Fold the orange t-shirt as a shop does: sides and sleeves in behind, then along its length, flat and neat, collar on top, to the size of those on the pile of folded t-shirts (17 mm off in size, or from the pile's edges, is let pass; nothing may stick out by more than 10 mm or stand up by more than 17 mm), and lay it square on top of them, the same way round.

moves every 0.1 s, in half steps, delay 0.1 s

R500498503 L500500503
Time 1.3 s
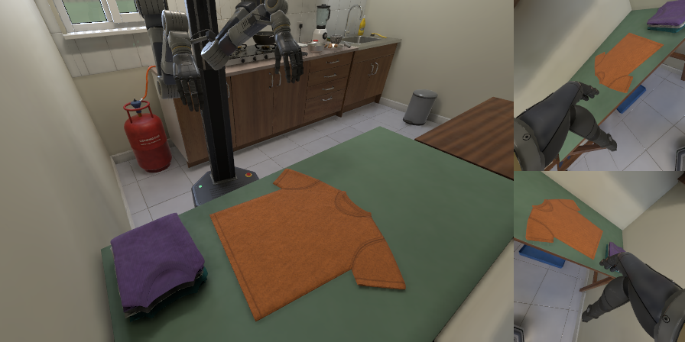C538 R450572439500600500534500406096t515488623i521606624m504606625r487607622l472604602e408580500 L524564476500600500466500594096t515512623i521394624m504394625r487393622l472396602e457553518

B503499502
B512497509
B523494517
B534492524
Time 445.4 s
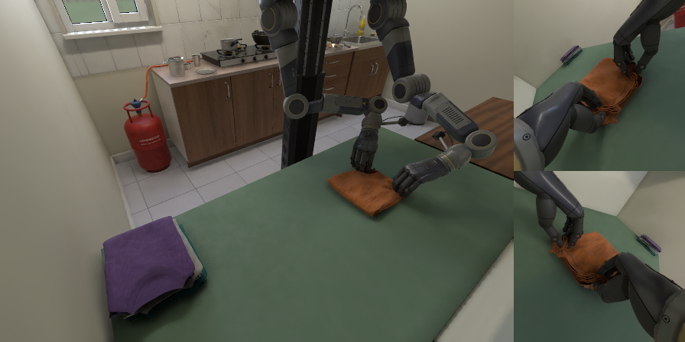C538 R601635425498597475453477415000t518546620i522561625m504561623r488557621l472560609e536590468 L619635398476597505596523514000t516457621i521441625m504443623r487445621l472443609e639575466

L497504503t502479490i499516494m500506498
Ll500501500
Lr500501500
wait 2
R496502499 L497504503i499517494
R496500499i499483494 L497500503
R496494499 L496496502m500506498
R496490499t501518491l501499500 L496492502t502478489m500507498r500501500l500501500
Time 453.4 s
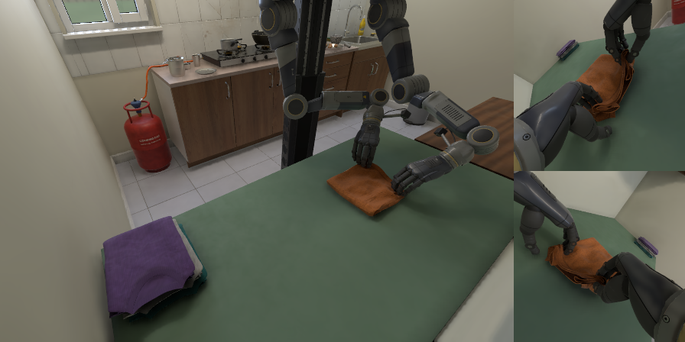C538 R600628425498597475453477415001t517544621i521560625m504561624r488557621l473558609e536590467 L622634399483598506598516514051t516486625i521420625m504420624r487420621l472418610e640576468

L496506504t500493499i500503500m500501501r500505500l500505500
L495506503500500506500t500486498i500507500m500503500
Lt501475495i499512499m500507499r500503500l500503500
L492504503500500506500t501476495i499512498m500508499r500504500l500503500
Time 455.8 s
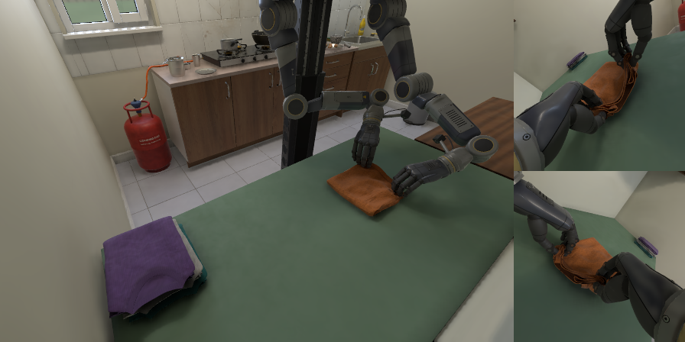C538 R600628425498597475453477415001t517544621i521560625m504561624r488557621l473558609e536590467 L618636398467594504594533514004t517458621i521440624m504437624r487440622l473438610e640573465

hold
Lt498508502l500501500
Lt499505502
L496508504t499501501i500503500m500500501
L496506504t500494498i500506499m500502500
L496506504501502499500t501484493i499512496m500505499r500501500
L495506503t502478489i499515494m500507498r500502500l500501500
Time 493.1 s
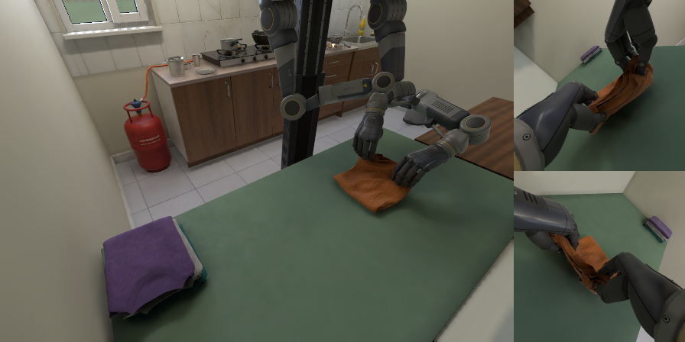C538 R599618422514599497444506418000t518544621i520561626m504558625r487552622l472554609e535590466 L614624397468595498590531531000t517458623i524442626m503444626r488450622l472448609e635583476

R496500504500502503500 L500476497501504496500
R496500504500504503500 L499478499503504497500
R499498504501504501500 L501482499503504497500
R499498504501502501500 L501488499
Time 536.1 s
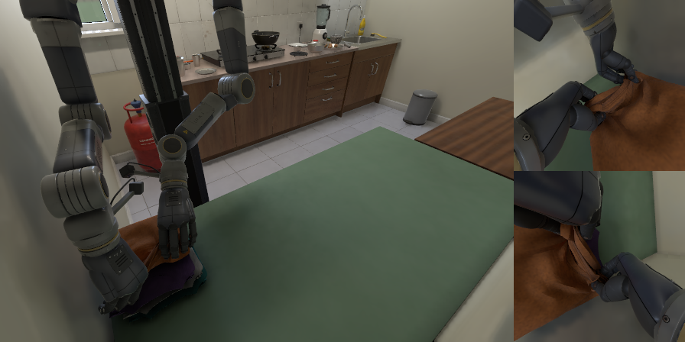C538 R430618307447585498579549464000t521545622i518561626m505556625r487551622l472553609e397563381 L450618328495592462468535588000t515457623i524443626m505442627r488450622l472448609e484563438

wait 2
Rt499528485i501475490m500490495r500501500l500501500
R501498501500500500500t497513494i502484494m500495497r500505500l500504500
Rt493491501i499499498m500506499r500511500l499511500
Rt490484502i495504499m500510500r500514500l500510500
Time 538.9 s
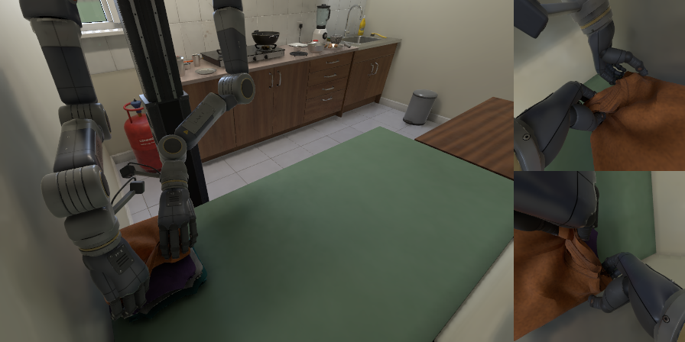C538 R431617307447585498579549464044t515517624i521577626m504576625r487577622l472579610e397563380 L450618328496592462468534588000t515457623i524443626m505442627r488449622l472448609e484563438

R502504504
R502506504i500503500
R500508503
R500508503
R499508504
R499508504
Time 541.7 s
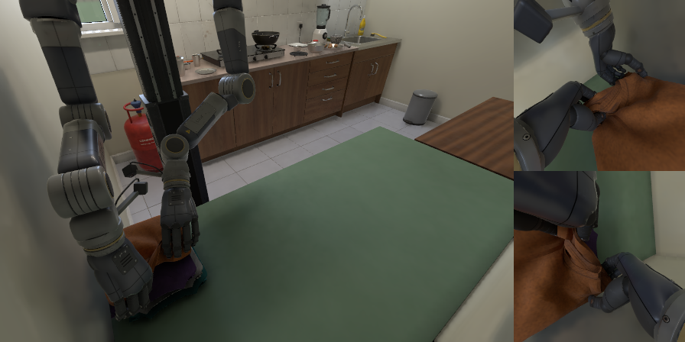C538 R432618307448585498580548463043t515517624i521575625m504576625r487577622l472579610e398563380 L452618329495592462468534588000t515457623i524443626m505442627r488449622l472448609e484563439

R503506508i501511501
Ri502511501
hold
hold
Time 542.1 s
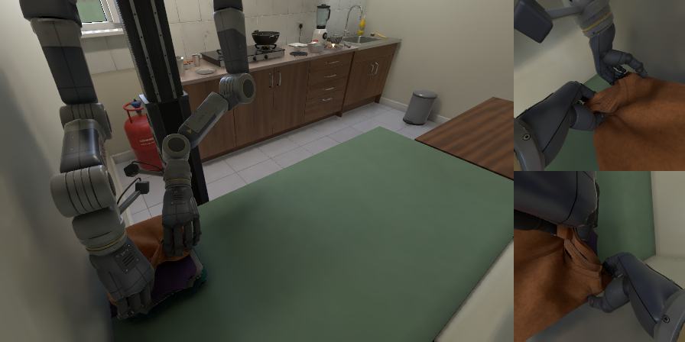C538 R433618307448585497580548463044t515517624i521576625m504576625r487577622l472579610e398563380 L452618330495593462468534588000t515457623i524443626m505442627r488450622l472448609e484564440

R501498501500500500500
hold
R500502503
hold
Rt500498500i501510500m500501500r500502500l500502500
R500506506i500509500 Lt504470483i495519491m499513493r500499500l500499500
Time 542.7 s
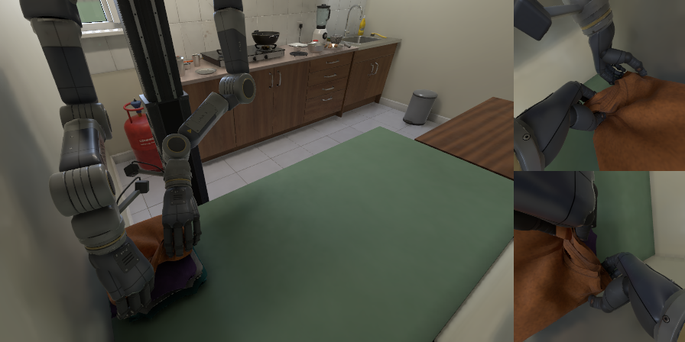C538 R433617307448585497580548463045t515517624i522578626m504576625r487577622l472579610e398563380 L452618330495593462468534588000t515457623i524443626m505442627r488450622l472448609e485564440

R499510507i500510500m500502500 Lt502486494i496511496m499508496r500497500l500496500
R499510507 L501498501497500500500t501506500i500499499m500498498r500492500l500492500
R499508507500500500500t500498500i501511500m500502500r500501500l500501500 L501498499494500500500t502506502i503501500m501501499r500494500
R499506504499502499500i501511500 L500496497t501513502i501494500m501495499r500491500l501492500
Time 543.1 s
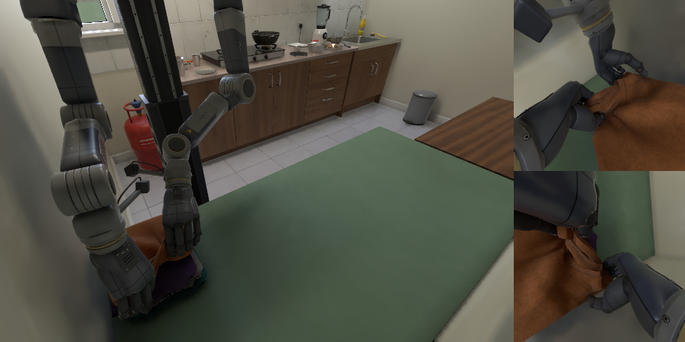C538 R433618307448586497580547463047t515516624i521578625m504578625r487579622l472581610e398563381 L452618330496592462468535588001t514458623i520442626m504442626r488446622l472444609e485564440

R500506503500502497500i501512500r500502500l500502500 L500494497494502500500t500509502i500497500m500498500r500497500l500497500
R500506503498502496500i501513500m500501500 L501494496494502500500t500514500i500493499m500493499r500493500l500493500
R500504503t501499500i501514500m500501500 L501494496494500500500t500508500i500499500m500499500r500498500l500498500
R501504501497500497500m500501500r500501500 L501494496493500499500t500512499i500495500m500495500r500494500l500493500
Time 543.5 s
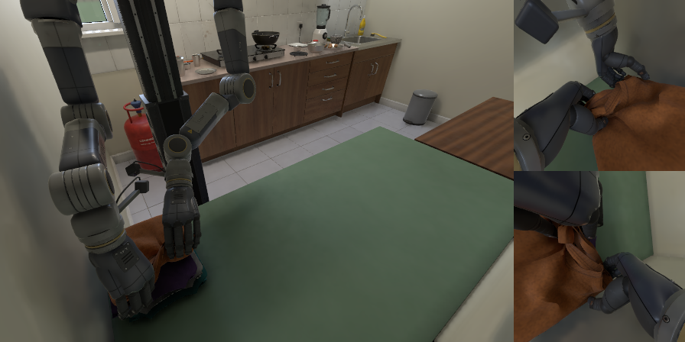C538 R433618307451587496581544461050t514514624i521578625m504580625r487580622l472582610e397564382 L453617329495591458468538587017t515469625i521437625m504438625r488438622l472436609e485564440

R503504500497500497500i501514500m500501500l500501500 L503496497493502499500t500508500i500498501m500497501l500496500
R501504501498502496500t500498501i501515500m500501500r500501500 L503496497494502500500t500510499i500495500m500494500r500494500l500494500
R501504501498502496500m500501500r500501500l501501500 L503494497494500500500t500507500
R501504501497502497500t500498500i501515499m500502500r500502500l501502500 L501494499494500500500t500508500i500494500m500495500r500495500l500495500
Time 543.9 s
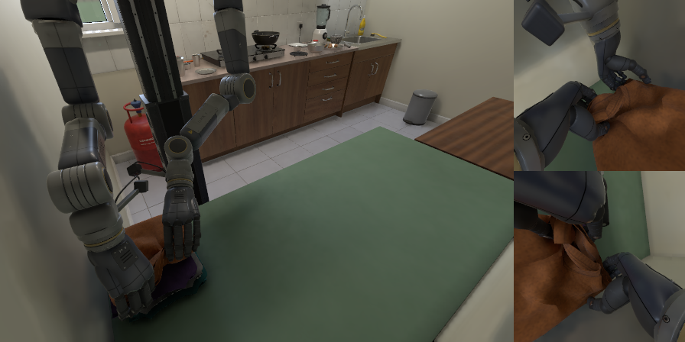C538 R434618307453588495582541460053t515513624i521581625m504581625r487581622l472583610e397564383 L453615327495589454469542585032t515480624i521433626m504432625r488432622l472430609e485564441

R501506501497502497500m500502500 L501494499494502500500m500496500r500496500l500496500
R501506501498502496500t500499500i501514499m500502500r500502500 L503494497494502500500t500506500i500495500m500495500r500495500l500494500
R503504500498502496500t500498500i500514499m500502500r500502500l500502500 L501494496494500500500t500503500
R503504500497500497500 L501496496494500500500t500505500i500495500m500495500r500495500l500495500
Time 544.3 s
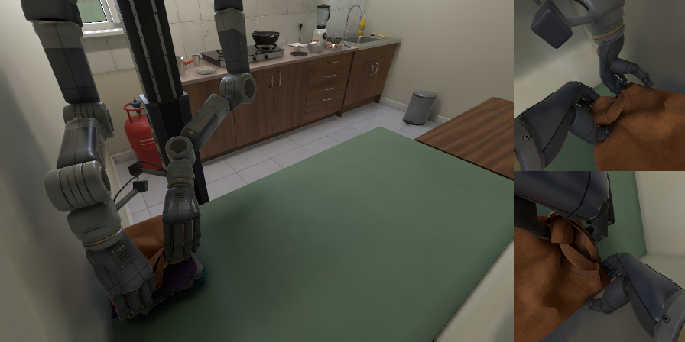C538 R434617307456590493583537458058t515511624i521585625m504583625r487583622l473585610e396564385 L453614326494587450470546583045t515487624i521427626m504426625r488426622l472424609e485564441

R501506501497500497500t500498500m500502500r500502500l500502500 L503494497494502500500t500503500
R501506501496502496500 L503494497494502500500t500505500i500494500m500495500r500494500l500495500
R500504500496502496500t500498500m500502500r500502500 L503494497494500500500t500502500i500497500m500497500r500497500l500497500
R500504500498502496500i501507499 L503494497494500500500i500495500m500496500r500495500l500496500
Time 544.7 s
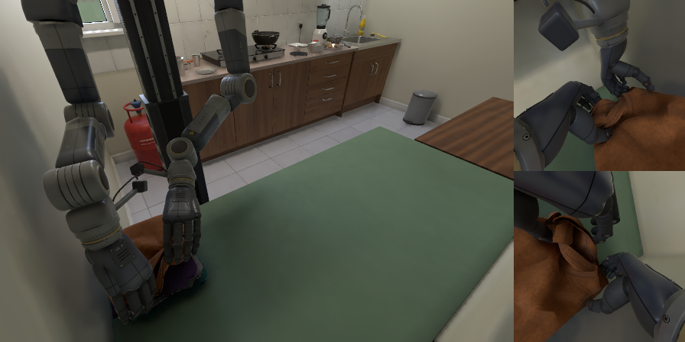C538 R435617306460591491584533457064t515509624i521590625m504585625r487585622l473588609e396565386 L454613325494585447470549582055t515491624i521421626m504421625r488421622l472418609e485564441

R501504501498502496500i501505499l500501500 L503494497494502500500t500499501i500497500r500497500
R501504501497502497500i501503499 L503494497493502499500i500497500m500497500r500497500l501497500
R501502501497502497500i501502499 L504494498493502499500t500498501
R503502500497502497500i501499500 L504494498494500500500
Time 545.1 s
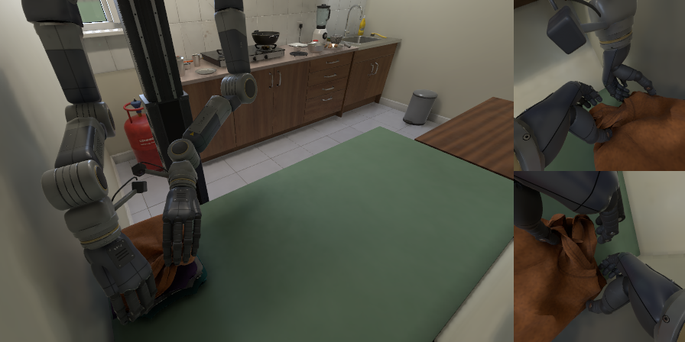C538 R435618305463592489584529455067t515508624i521593625m504586625r487587622l473588609e395565388 L454612324493582443471553580060t515492624i521417626m504417625r487416622l472414609e486564441

R503498500496502496500i500495501 L501494499496500502500
Ri499493501 L500494500
R500498503499500499500 L501496501497500500500
Ri499496500
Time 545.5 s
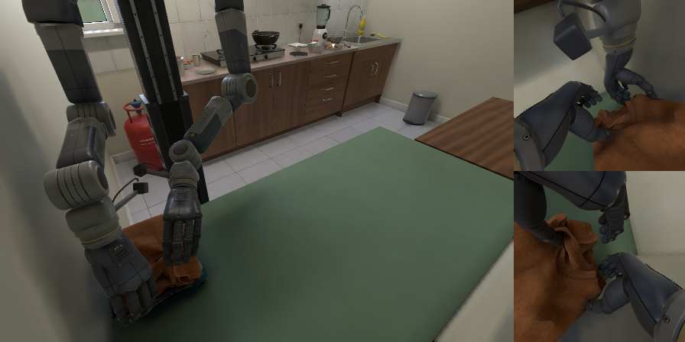C538 R436618305465593488584526453065t515508624i521590625m504586625r487587622l473588610e395566389 L455611323493580441471555578059t515491625i521416626m504416625r487415622l473413609e486564441

Ri500497500
hold
hold
R500498503500500497500i500498500
R499498501498500496500 L501498501
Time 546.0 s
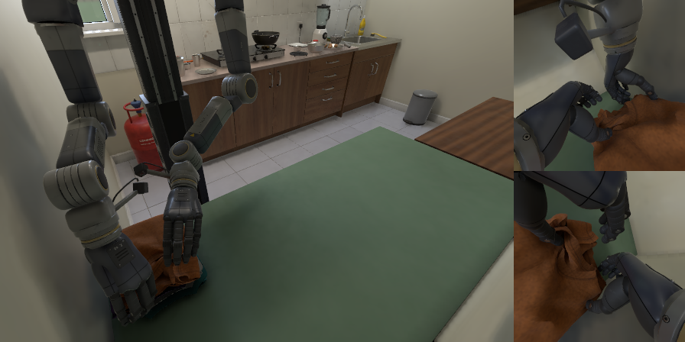C538 R436618305465593487585525453064t515508624i521587625m504586625r487587622l473588610e395566389 L455611323493580440471556578059t515490625i521416626m504416625r487415622l473413609e486564441

R499496501497500495500 L501498499
R500496500495502493500 L503498497t500501500m500499500
R501494499495502490500i500500501 L504498496500502500500
R500494497495502490500i500501500 L505498494
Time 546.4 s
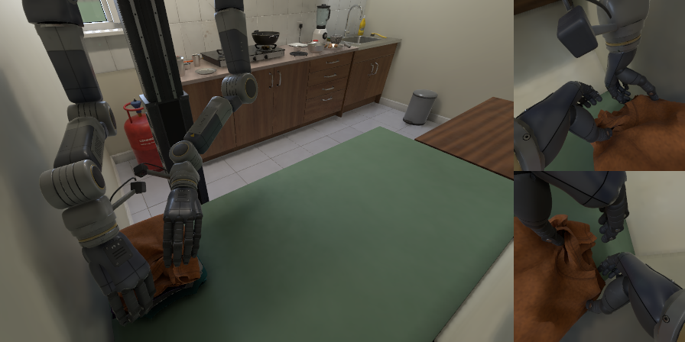C538 R436618305469594486585521452063t515508624i521585625m504586625r487587622l473588610e394566391 L455611322493580440471556578059t515491625i521416626m504416625r487415622l473413609e486564441

R500496497495502493500 L507498493499500499500
R501498496497502495500 L508498491
R504498493498500496500 L508498491
R506496490 L506498490499500499500
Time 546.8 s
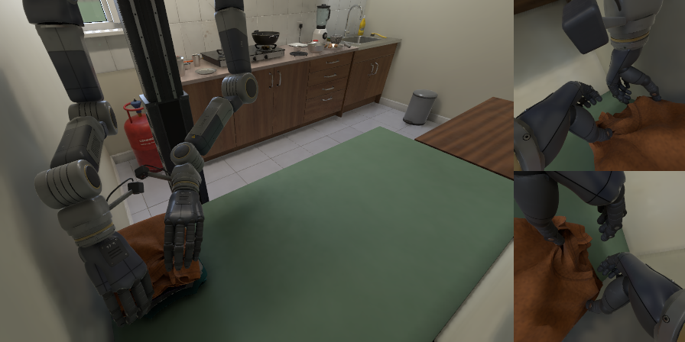C538 R436617303474595483586514450063t515508624i521586625m504586625r487587622l473588610e394566392 L456611320493579440472556578060t515491625i521416626m504415625r487415622l473413609e486563439

R508496488499500499500 L508498488
R509498490499502499500 L509496487497500500500
R508498488 L511496488
R508498485 L511498488499500499500
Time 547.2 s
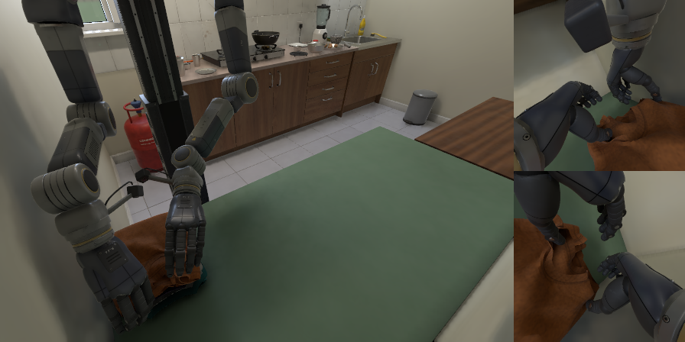C538 R438617300476595483586513450064t515508624i521586625m504586625r487587622l473588610e394566390 L458610317493579439472557577060t515491625i521416626m504415625r487415622l473413609e487562436

R509498487 L509496487
R509498487 L508498488497500500500
R509498487499502499500 L509496487
R509496490 L511496488
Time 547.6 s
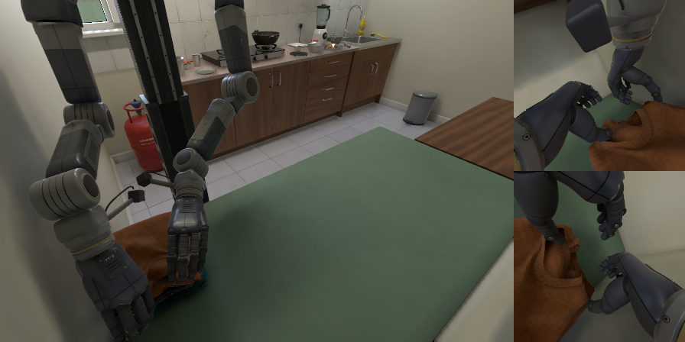C538 R440617297476595483586513450064t515508624i521586625m504586625r487587622l473588610e395565386 L460610313493578438472558576060t515491625i521416626m504415625r487415622l473413609e487561433

R509496490 L509496490
R508496491 L509496490
R508494491 L508494488
R509492490 L509494490
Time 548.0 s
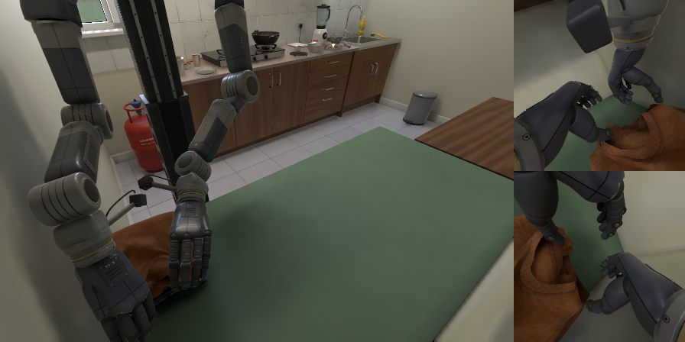C538 R442617294476595483585512449064t515508624i521586625m504586625r487587622l473588610e396564383 L462609310493578437472559576060t515491625i521416626m504415625r487415622l473413609e488559430

R508494491 L509492490
R508494491 L509492490
R508492494 L508492491
R507492495 L507492493
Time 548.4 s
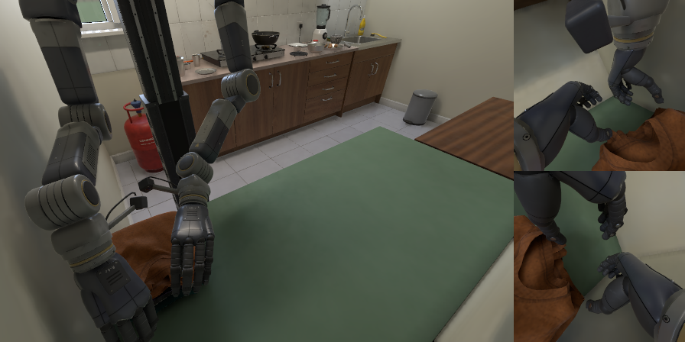C538 R444615291476595482585512449064t515508624i521586625m504586625r487587622l473588610e397563380 L464608307493578438472559576060t515491625i521416626m504415625r487415622l473413609e488558427

R503494497 L505494494
R501496499 L504496498
hold
hold
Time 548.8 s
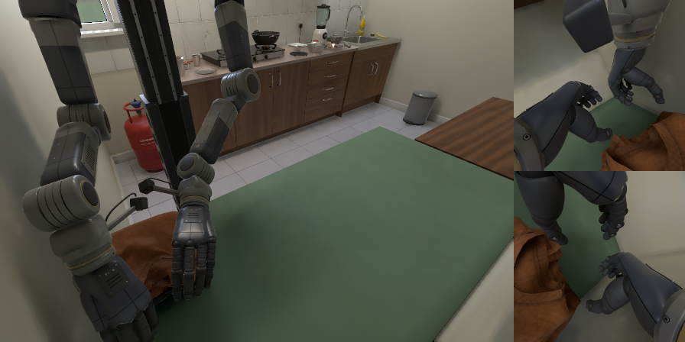C538 R444615290476595482585512449064t515508624i521586625m504586625r487587622l473588610e398562379 L465607305493578438472559576060t515491625i521416626m504415625r487415622l473413609e488557426

hold
R500492506501500501500 L502492507501500499500i500499499r500499500
R499484507503500503500 L506484511504502498500t500501499m500499500r500498500l500499500
R498474511504502504500 L510474516508502499500i500498500
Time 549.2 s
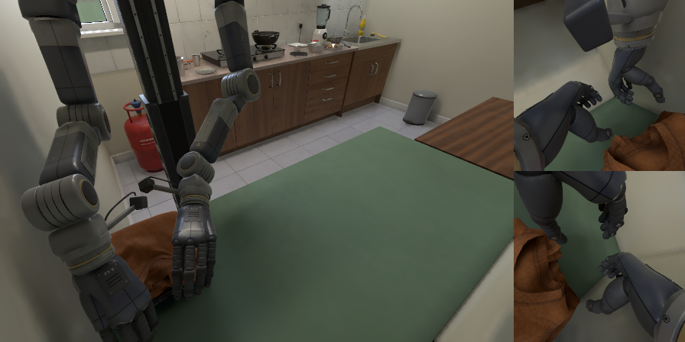C538 R444614290475595483585513449064t515508624i521586625m504586625r487587622l473588610e398562379 L465607306494578438473558577061t515491625i521416625m504415625r487415622l473413609e488558427

R495466517506502505500 L511466523511502499500m500499500l500499500
R491462522505502507500 L513466533515504498500t500501500m500499500
R487464526506504508500 L514474539518504497500
R485466532509506508500 L510484546518504497500
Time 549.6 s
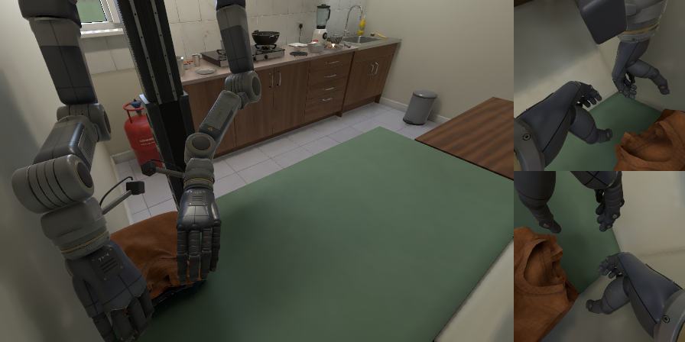C538 R442607294471595487583519448064t515508624i521586625m504586625r487587622l473588610e398562379 L468600311493584447475550583063t515493624i521414625m504414625r487414622l473411609e489561434

R485468535510504509500 L506490551518506497500
R483470538509504511500 L503492554518506497500
R478472540508504509500 L501492557518506497500
R476476543508506509500 L500494561520506496500
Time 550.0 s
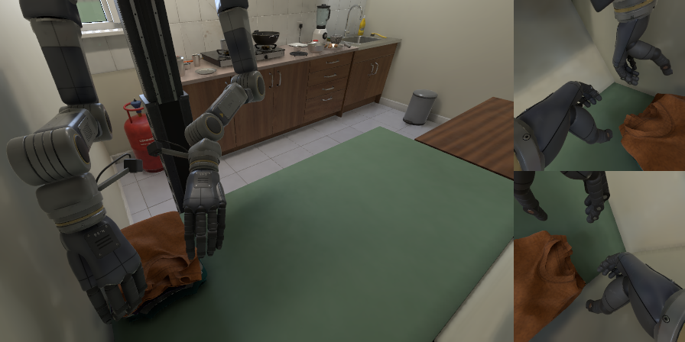C538 R439600302464593495580528447064t515508624i521586625m504586625r487587622l473588610e398563380 L470598323493591459478539590064t515493624i521414625m504414625r487414622l473411609e493563441

R476480545509506508500 L498494562520506496500
R477482544509504508500 L498496560518504497500
R476486543508504509500 L498498557518504497500
R476490540508504509500 L499500555517506496500
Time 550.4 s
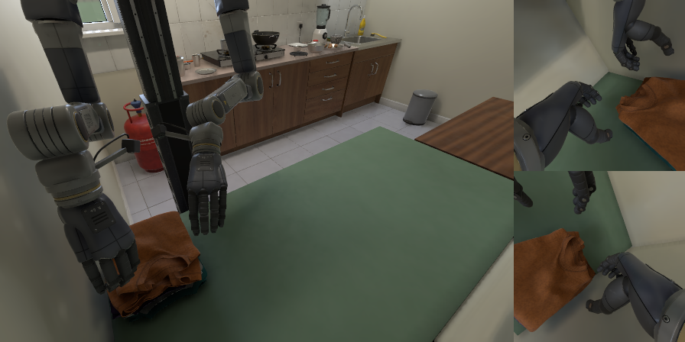C538 R433596311459591502576536446064t515508624i521586625m504586625r487587622l473588610e397564384 L469598336494596472483526595064t515493624i521414625m504414625r487414622l473411609e492565449

R474492541507504507500 L499500555517506496500
R474492541506504505500 L498502554517506496500
R474492544505504507500 L496504555515506495500
R473494546506504508500 L495506557515506495500
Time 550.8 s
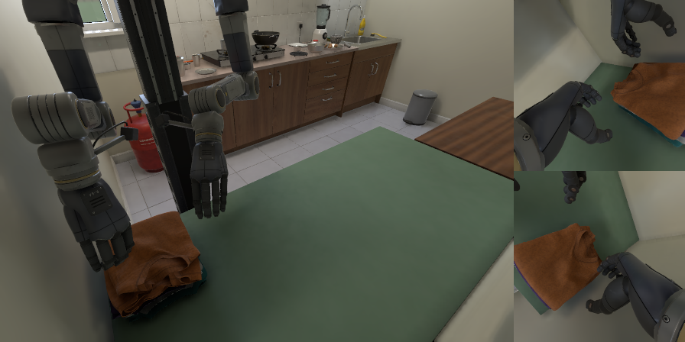C538 R427594320454589508572542445064t515508624i521586625m504586625r487587622l473588610e395565389 L469598348496599485488515598064t515493624i521414625m504414625r487414622l473411609e489567456

R473496543507504507500 L495506554515504495500
R475496537506504505500 L496506547515504495500
R479498532506502505500 L497504540514504496500
R485500526504502504500 L498504530510504498500
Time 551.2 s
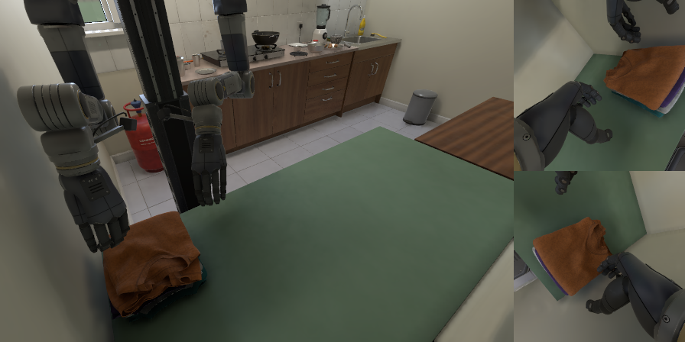C538 R422593329451586513569548445064t515508624i521586625m504586625r487587622l473588610e394567394 L468600360499600496492504600064t515493624i521414625m504414625r487414622l473411609e485567462

R490498518 L498504520
R495498509 L498502511503500500500
hold
hold
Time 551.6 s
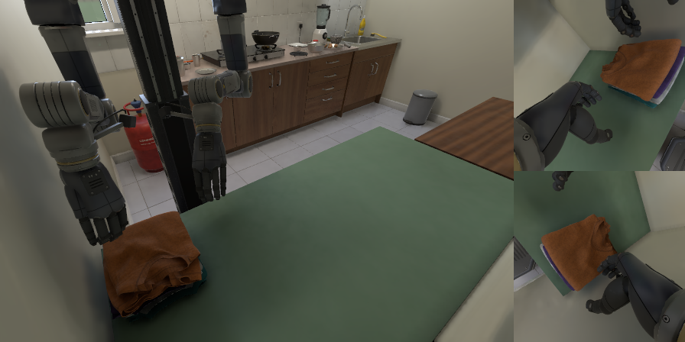C538 R420593332450585514568549446064t515508624i521586625m504586625r487587622l473588610e393567397 L468600364500600500493500600064t515493624i521414625m504414625r487414622l473411609e483567464

hold
hold
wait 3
Rt505502501i500504500m500501500l500502499 L499500501
Rt531519499i501516498m500512501r500504500l499503499
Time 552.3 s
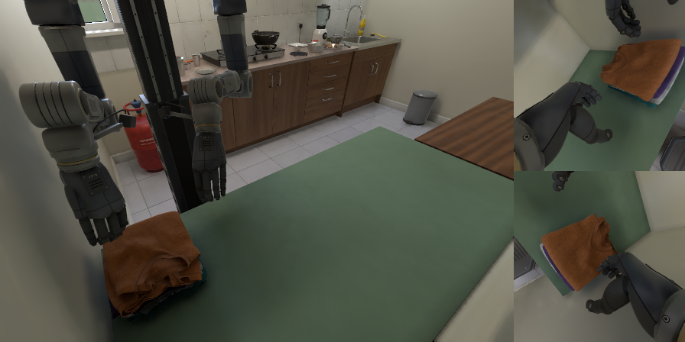C538 R420593332450585514568549446064t515508624i521586625m504586625r487587622l473588610e393567397 L468600363500600500493500600064t515493624i521414625m504414625r487414622l473411609e484567464

Rt551543486i504538487m500528501r499514499l498506498
Rt548564468i505546477m500548490r498537492l492520490
Rt517571456i504534479m501547481r496545484l489531479
Rt490555463i502515489m501534479r497534482l490527479
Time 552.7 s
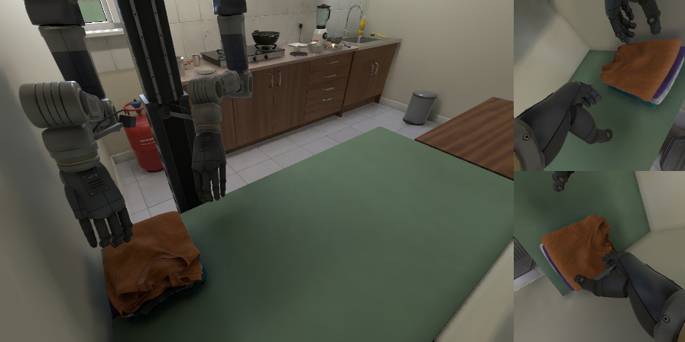C538 R420593332450585515568549446058t568548612i524623613m504618625r486605621l470595607e393567397 L468600363500600500493500600064t515493624i521414625m504414625r487414622l473411609e484567464

Rt483530480i501508492r498516488l494515486
Rt487512493m500507492r499509491
Rt493504498r499507494l499503497
R499500504500502500500
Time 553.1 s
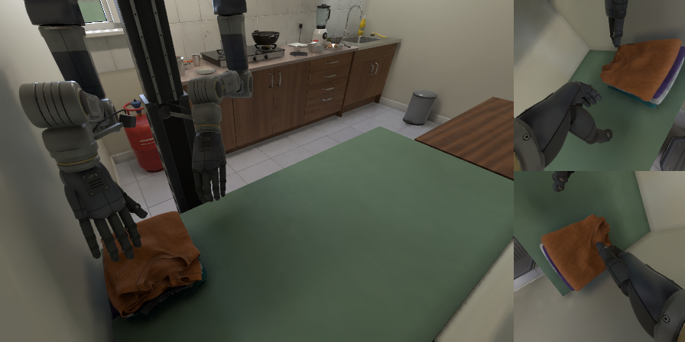C538 R420593332450585514568549446030t559602575i526642598m505652604r483640602l461619590e393567397 L468600363500600500493500600064t515493624i521414625m504414625r487414622l473411609e484567464

R500500506500506500500m500501499r500501498
R503500508501510499500r500501498l500500499
R505500510501516496500
R506502511500522494500r500502497
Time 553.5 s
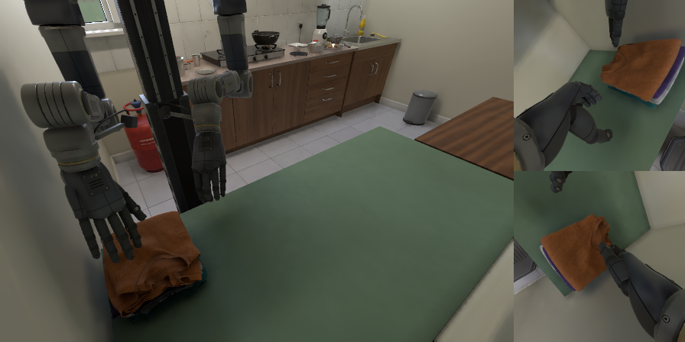C538 R420593333451585517566549443029t555604574i526643597m505653602r482643600l460621588e393567397 L468600363500600500493500600064t515493624i521414625m504414625r487414622l473411609e484567464

R509502514501526493500l499504495
R509502514501528493500
R511502512501530493500
R512502511501530493500r500503497
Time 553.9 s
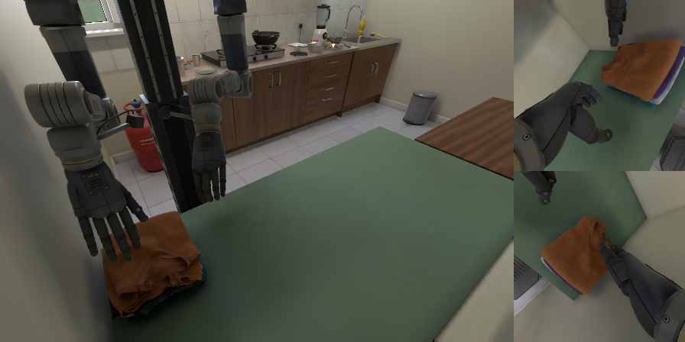C538 R422594335459587526556547432029t555604574i526643597m505653602r483642601l460620589e393567399 L468600363500600500493500600064t515493624i521414625m504414625r487414622l473411609e484567464

R512502508502528491500
R512502508502528491500r500503496
R510504509502530494500r500502497
R512504508501530493500r500500499
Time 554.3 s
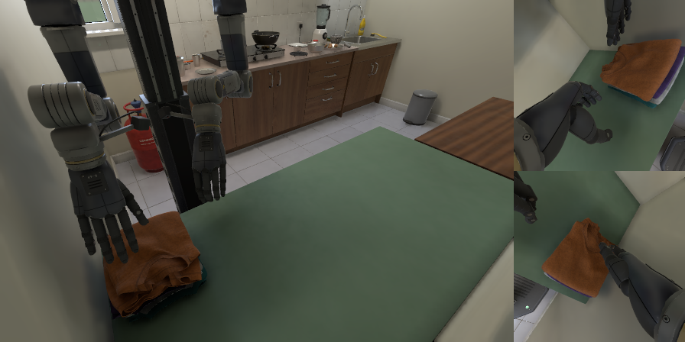C538 R426595337472589535542545421029t555604574i526643597m505653602r483645598l460621588e393567400 L468600363500600500493500600064t515493624i521414625m504414625r487414622l473411609e484567464

R510502506501528493500r500499501
R510502504501528493500
R511502502501528493500
R510504501501528493500l500499500
